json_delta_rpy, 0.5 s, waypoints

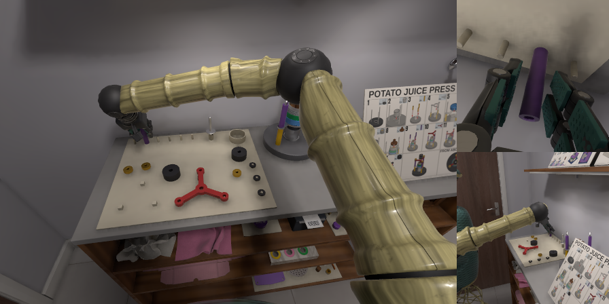R 798 287 65, 56 5 -82, -9 100 0, 36. Base. Head -3 41. Camera 135 -4 526, 75 -4 -66, -5 -100 0

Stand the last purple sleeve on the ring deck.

{"arm": {"position": {"x": -0.3, "y": 0.2, "z": 0.7}, "rotation": {"roll": 0.0, "pitch": -0.1, "yaw": 0.1}, "grip": 0.07}}
